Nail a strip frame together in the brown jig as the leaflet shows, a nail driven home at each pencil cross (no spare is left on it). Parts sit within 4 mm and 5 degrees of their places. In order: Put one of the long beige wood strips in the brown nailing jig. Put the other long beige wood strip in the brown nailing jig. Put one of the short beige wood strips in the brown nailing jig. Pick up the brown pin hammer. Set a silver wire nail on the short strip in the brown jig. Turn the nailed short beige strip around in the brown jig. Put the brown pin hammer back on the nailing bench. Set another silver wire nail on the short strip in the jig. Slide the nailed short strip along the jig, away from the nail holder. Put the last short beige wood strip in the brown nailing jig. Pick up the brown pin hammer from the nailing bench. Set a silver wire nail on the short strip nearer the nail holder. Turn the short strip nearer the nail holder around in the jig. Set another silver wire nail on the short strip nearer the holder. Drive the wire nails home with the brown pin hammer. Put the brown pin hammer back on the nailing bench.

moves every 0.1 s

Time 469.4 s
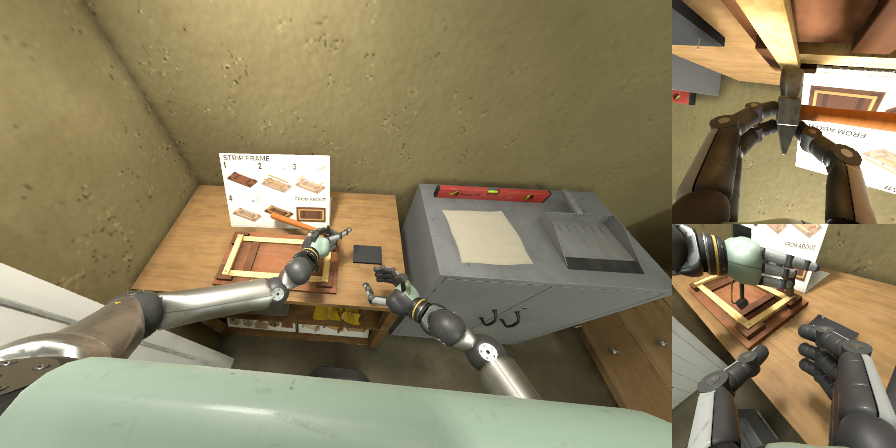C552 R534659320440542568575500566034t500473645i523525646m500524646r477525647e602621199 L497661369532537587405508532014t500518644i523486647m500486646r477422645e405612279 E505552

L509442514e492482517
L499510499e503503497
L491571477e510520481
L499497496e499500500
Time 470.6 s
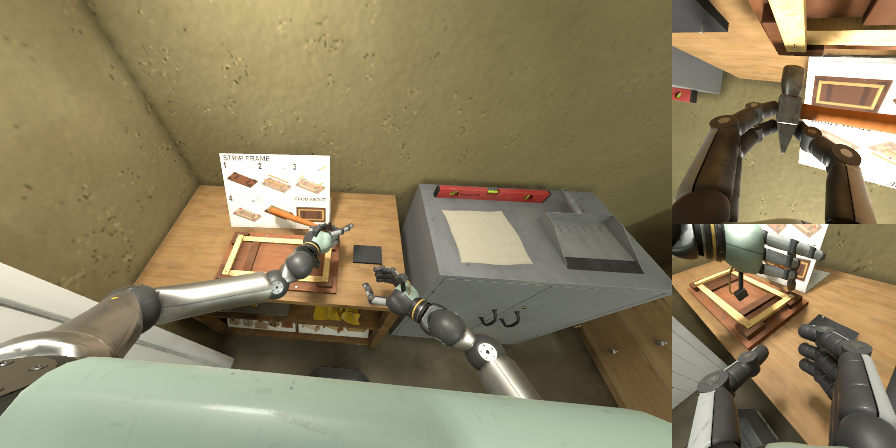C552 R534659320440542568575500566034t500473645i523525646m500524646r477525647e602621199 L498661369532538587405508532014t500518644i523486647m500486646r477422645e405612279 E505552

L507436514e491481517
L506461512e495488512
L493555484e509516486
L493555479
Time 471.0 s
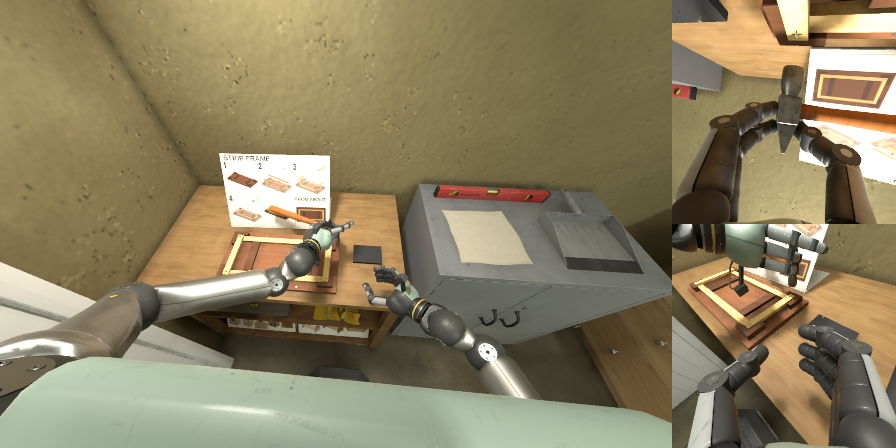C552 R534659320440542568575500566034t500473645i523525646m500524646r477525647e602621199 L498661369532539586405508532014t500517644i523486647m500486646r477422645e404611280 E505552

L505447511
L507450514
L495534492e506508493
L491565478
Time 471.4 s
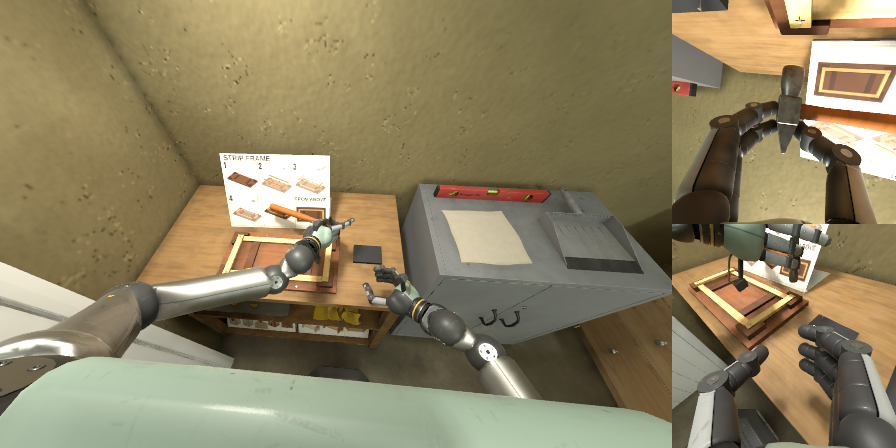C552 R534659320440542568575500566034t500473645i523525646m500524646r477525647e602621199 L498657370532539586405508532014t500517644i523486647m500486646r477422645e404611281 E505552

L502473503
L508441514
L499510499e503503499
L491572477e510519483
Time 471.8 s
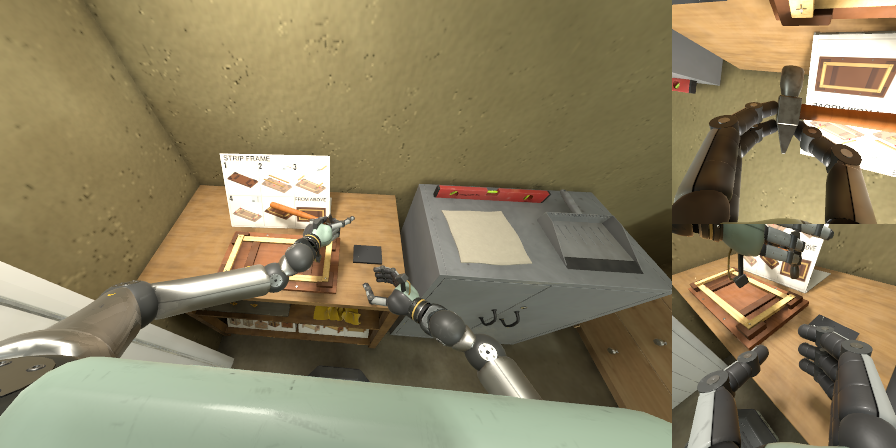C552 R534659320440542568575500566034t500473645i523525646m500524646r477525647e602621199 L498655371532539586405508532014t500518644i523486647m500486646r477422645e404610281 E505552

L500494498e499498501
L508435516e490480519
L501491505e500498504
L490572478e511521481
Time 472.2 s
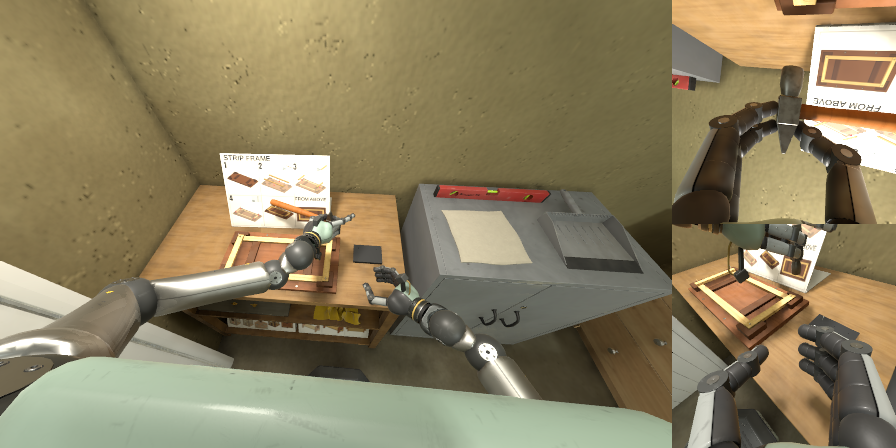C552 R534659320440542568575500566034t500473645i523525646m500524646r477525647e602621199 L499651372532538587405508532014t500517644i523486647m500486646r477422645e403609283 E505552

L497520489e502506493
L508434515e491480518
L503475510e498493508
L491566481e510519483
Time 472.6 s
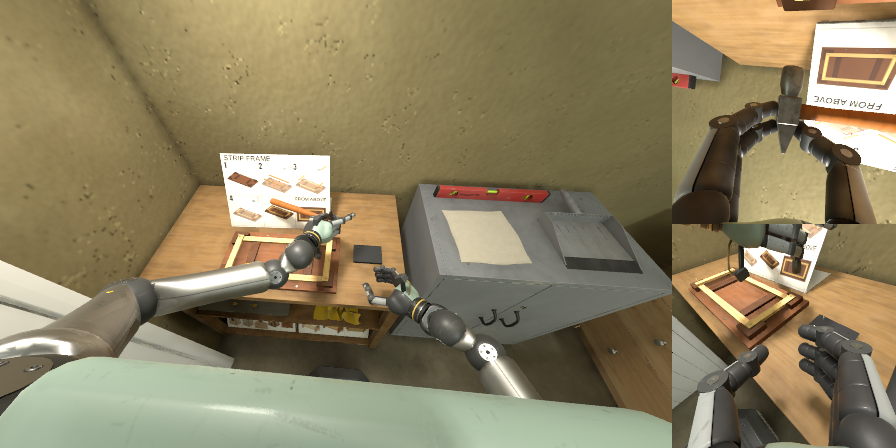C552 R534659320440542568575500566034t500473645i523525646m500524646r477525647e602621200 L499649373532538587405508532014t500517644i523486647m500486646r477422645e403608283 E505552

L494542483e505512488
L507437514e492481517
L511423523e491477522
L506454514
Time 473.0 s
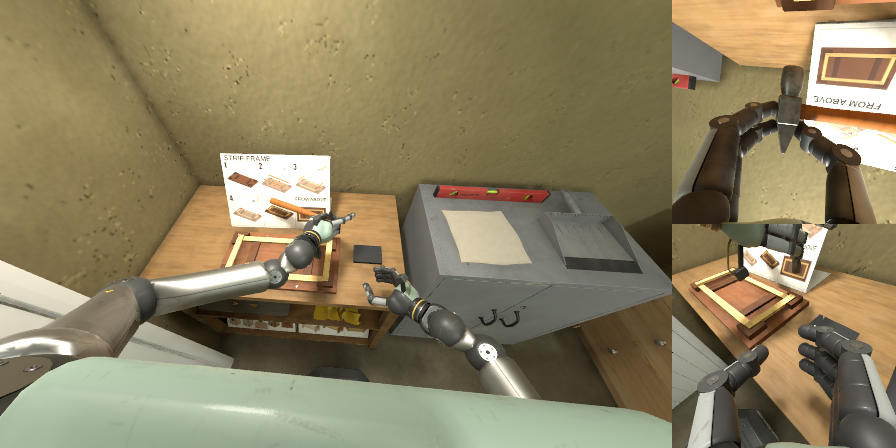C552 R534659320440542568575500566034t500473645i523525646m500524646r477525647e603621200 L500643374532538587405507532014t500517644i523486647m500486646r477422645e403606285 E505552

hold
hold
hold
hold
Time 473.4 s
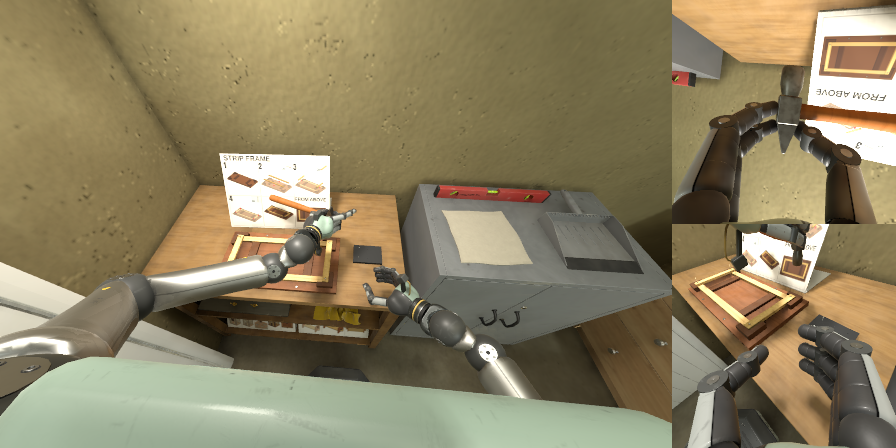C552 R534659320440542568575500566034t500473645i523525646m500524646r477525647e603621199 L500641374532538587406507532014t500517644i523486647m500486646r477422645e402606285 E505552

L500498500502500499500
L501497500504500499500
L501496499505500499500
L500495499505500499500
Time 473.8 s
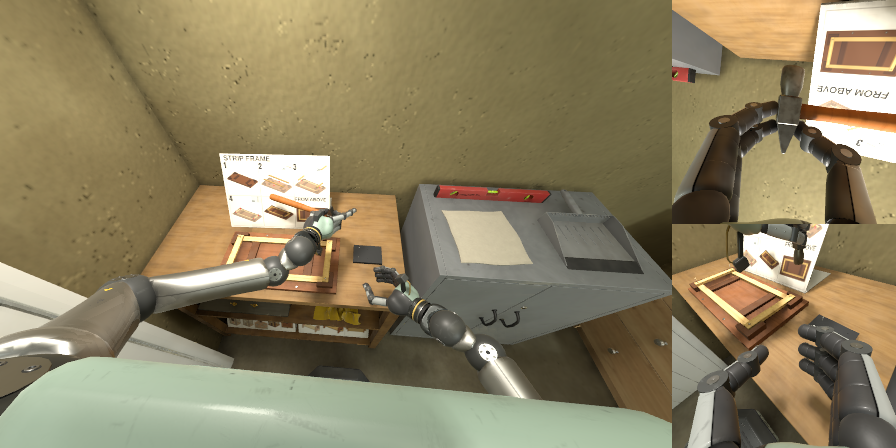C552 R534659320440542568575500566034t500473645i523525646m500524646r477525647e602621199 L500641374533534588406507532014t500517644i523486647m500486646r477422645e403607285 E505552

hold
hold
hold
L492557480
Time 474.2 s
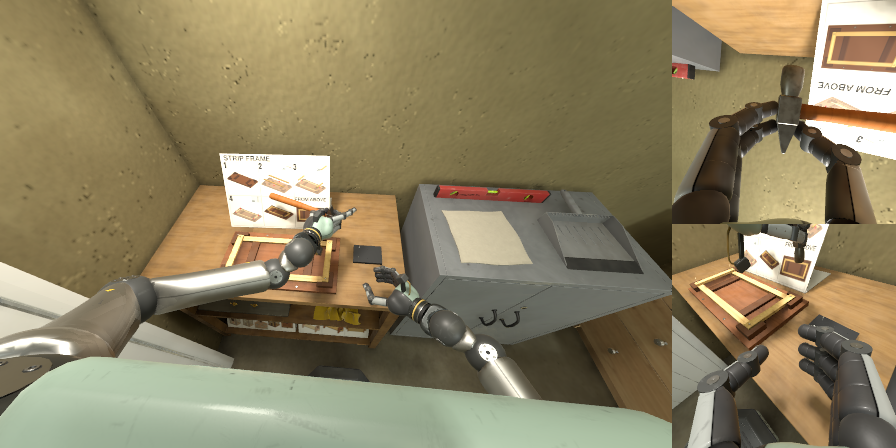C552 R534659320440542568575500566034t500473645i523525646m500524646r477525647e602621199 L500640375533532589406507532014t500517644i523486647m500486646r477422645e403607285 E505552

L485608464e517532470
L492550479e507514487
L508438517e491481520
L507454518e493486516
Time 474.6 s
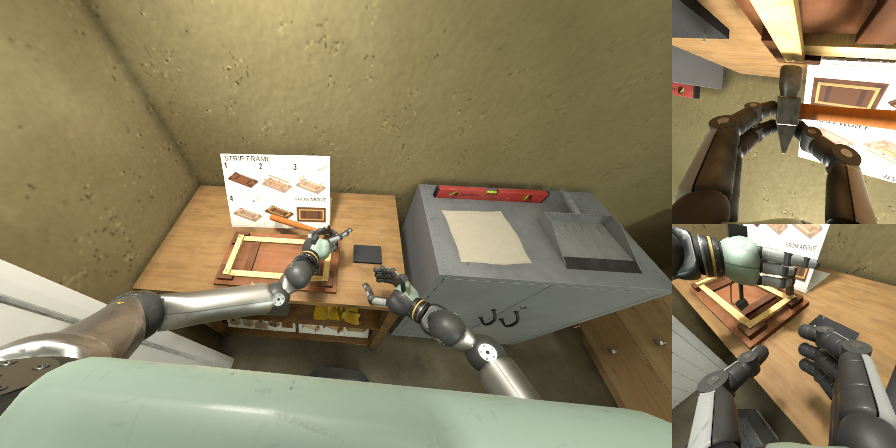C552 R534659320440542568575499566034t500473645i523525646m500524646r477525647e603621201 L499653371533532589406507532014t500517644i523485647m500486646r477422645e405611282 E505552

L494542489e507512489
L490569474
L503471503
L510437516
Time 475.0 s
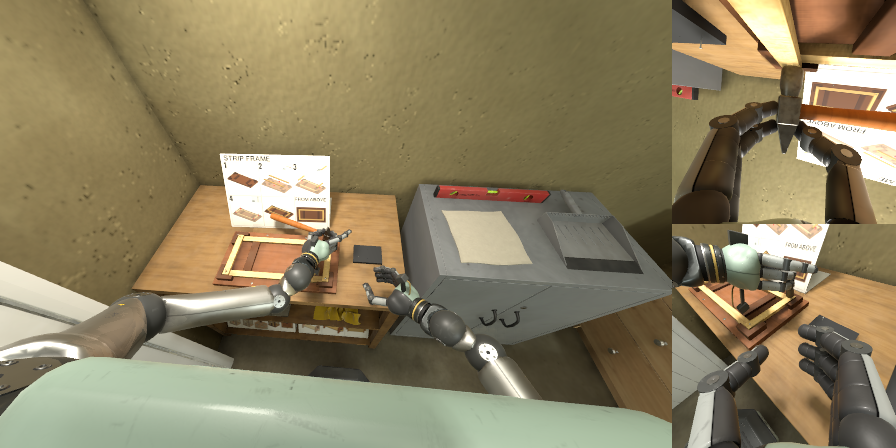C552 R534659320440542568575499566034t500473645i523525646m500524646r477525647e603621200 L498657369533532589406507533014t500518644i523486647m500487646r477422645e405612280 E505552

L500500502e501499502
L489578474e512520481
L496518490e502505495
L509433517e489479520
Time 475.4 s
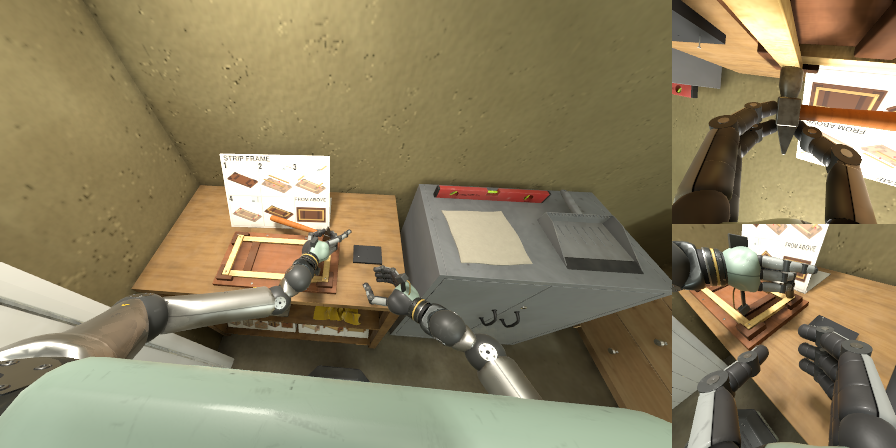C552 R534659320440542568575499566034t500473645i523525646m500524646r477525647e602621200 L498661368533532589406507533014t500518644i523485647m500486646r477422645e405613280 E505552

L505466513e496490511
L491563480e511518482
L491557477e508517483
L506450511e493487513
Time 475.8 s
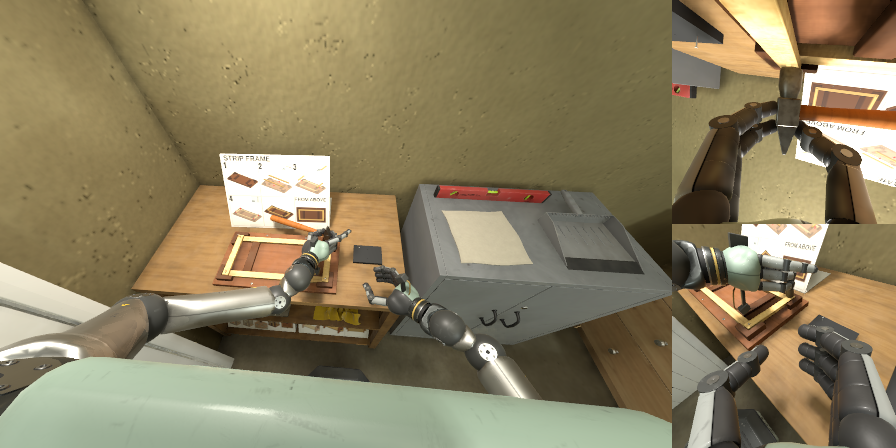C552 R534659320440542568575500566034t500473645i523525646m500524646r477525647e602621200 L497662368533530589406508532014t500518644i523485647m500486646r477422645e406613279 E505552

L509444517e492483518
L497521495e505506495
L489575474e512522479
L499497496e499500500
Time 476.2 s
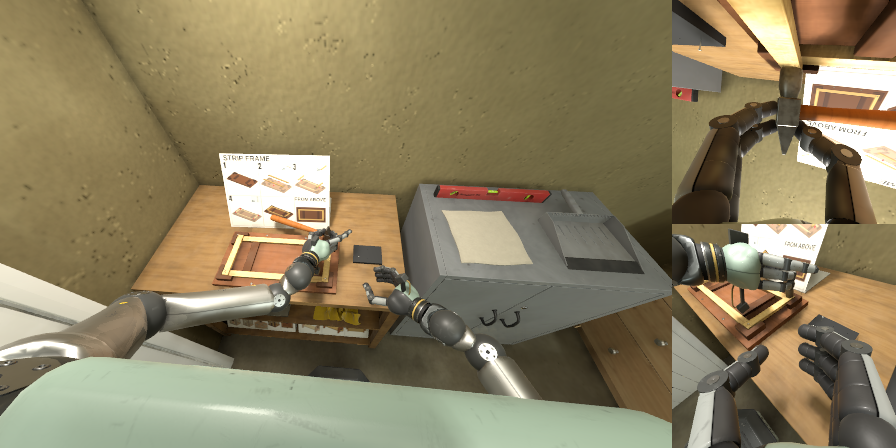C552 R534659320440542568575500566034t500473645i523525646m500524646r477525647e602621199 L497662368533530590406508532014t500518644i523485647m500486646r477422645e406614278 E505552

L509433518e489478521
L503479510e498494507
L490573477e513521480
L494540482e506513488
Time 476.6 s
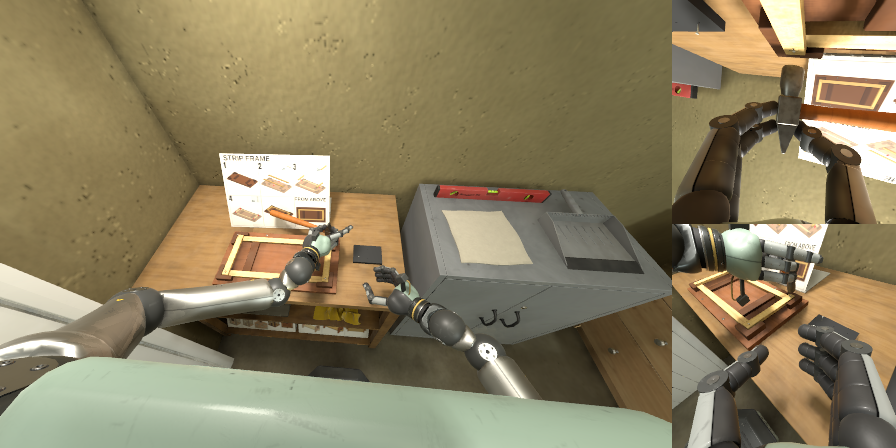C552 R534659320440542568575500566034t500473645i523525646m500524646r477525647e602621199 L497662368533531589406508532014t500518644i523485647m500486646r477422645e406613278 E505552

L509438514e490481518
L507453515e493486515
L494540488e507512489
L490568475
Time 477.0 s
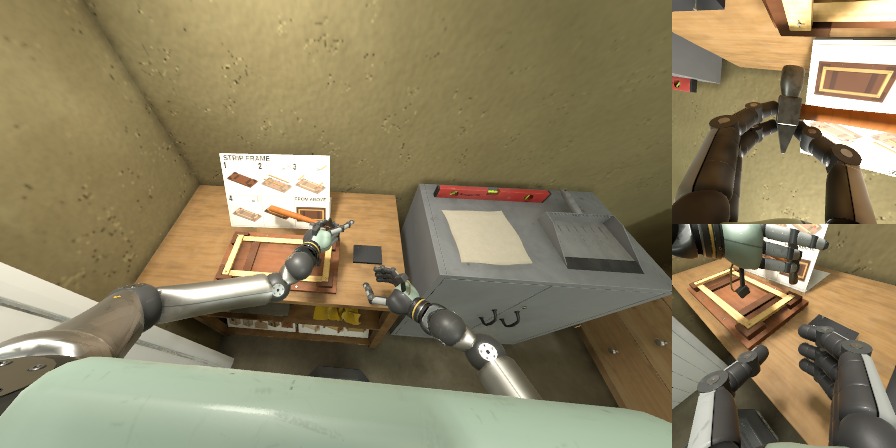C552 R534659320440542568575500566034t500473645i523525646m500524646r477525647e602621199 L498659369533533589406507532014t500518644i523486647m500486646r477422645e405612279 E505552

L503471504
L509437518
L500498503e501499502
L489577474e513520481
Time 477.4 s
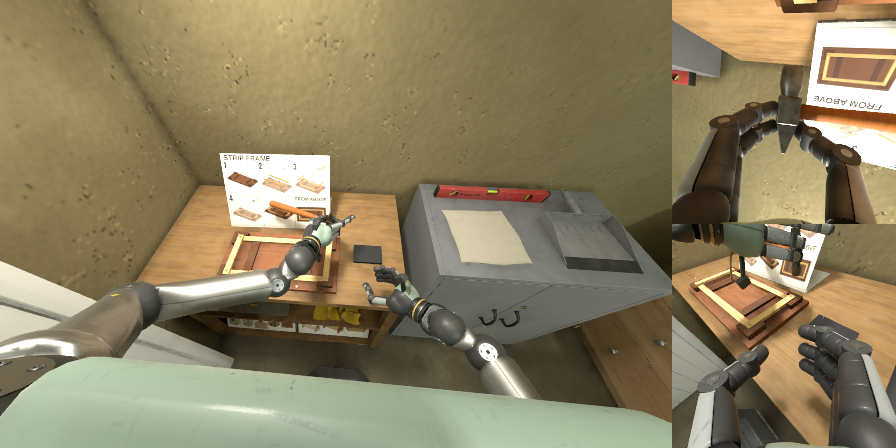C552 R534659320440542568575500566034t500473645i523525646m500524646r477525647e602621199 L499653371533532589406507532014t500518644i523486647m500486646r477422645e404610281 E505552

L496521489e503506494
L509433517e489479520
L511424527e492478523
L506462513e497488512
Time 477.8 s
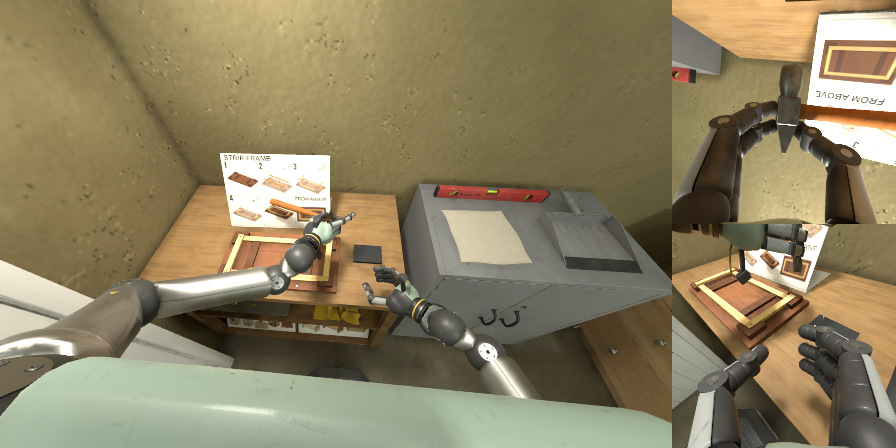C552 R534659320440542568575500566034t500473645i523525646m500524646r477525647e603621200 L500643374533532589406507532014t500518644i523485647m500486646r477422645e404608285 E505552

hold
hold
L499496497
hold
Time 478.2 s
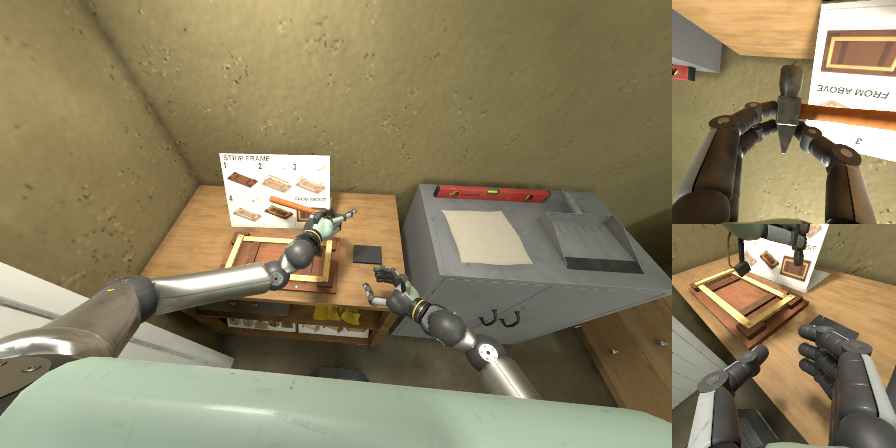C552 R534659320440542568575500566034t500473645i523525646m500524646r477525647e603621199 L500641374533532589406507532014t500518644i523485647m500486646r477422645e403607285 E505552

L495499498500499500500
L485500493500497500500
L473500487500495501500
L461500481500492501500
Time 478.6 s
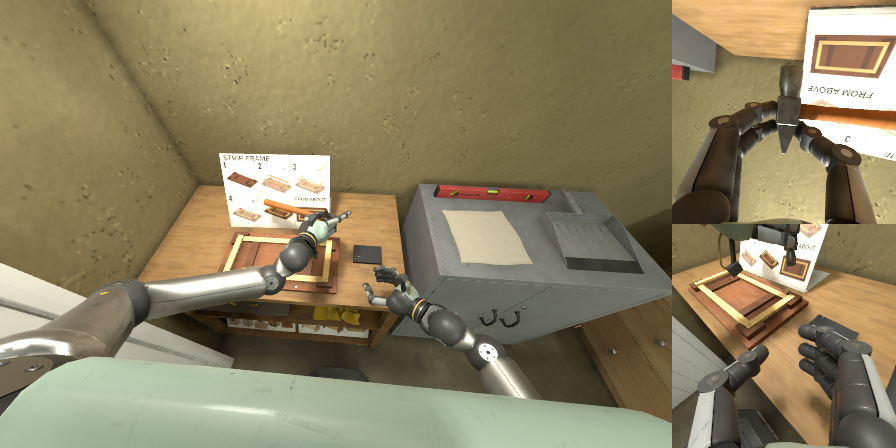C552 R534659320440542568575500566034t500473645i523525646m500524646r477525647e602621199 L494642371529532590404507529014t500518644i523485647m500486646r477422645e399606281 E505552

L455501479500491501500
L453502478500491501500
L453502479500490500500e479492482
L453502479500490500500
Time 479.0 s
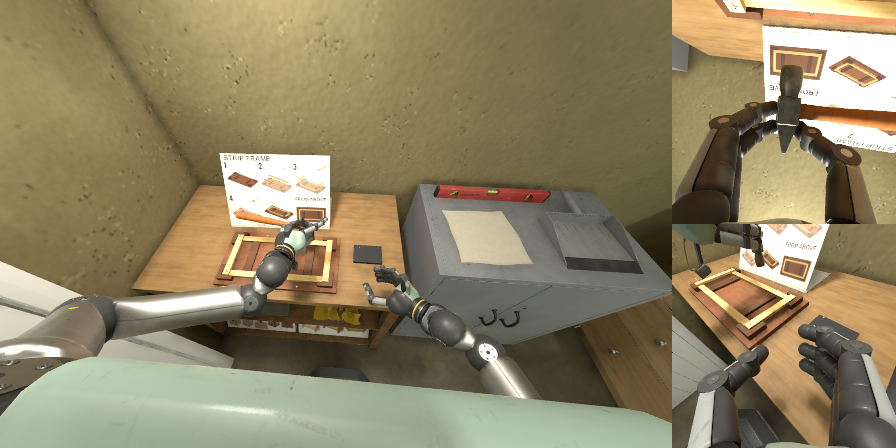C552 R534659320440542568575500566034t500473645i523525646m500524646r477525647e603621199 L474643363517533593401507515014t500518644i523485647m500486646r477422645e390604273 E505552

L453501480500490501500
L453502479499491501500
L452502479499490501500
L453503479500490501500
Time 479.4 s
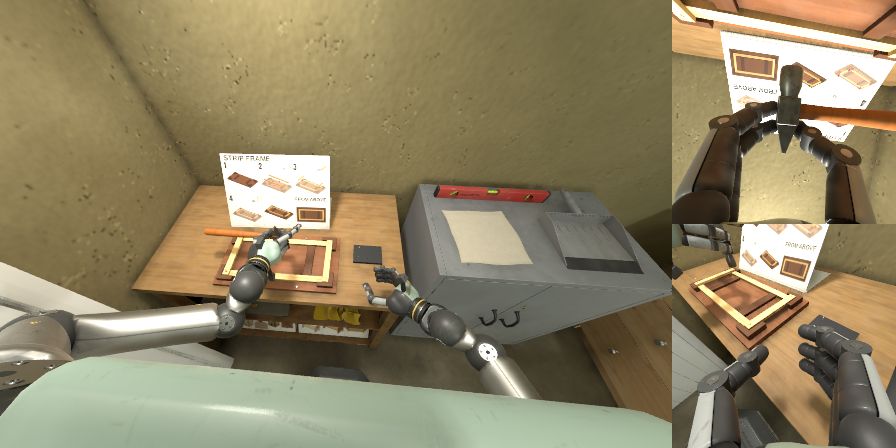C552 R534659320440542568575500566034t500473645i523525646m500524646r477525647e603621199 L453645354504535594400507501014t500518644i523485647m500486646r477422645e381599264 E505552

L454505479500490501500
L454506479500490501500e485487486
L454506480500491501500e486485488
L454507479500491501500e487486484
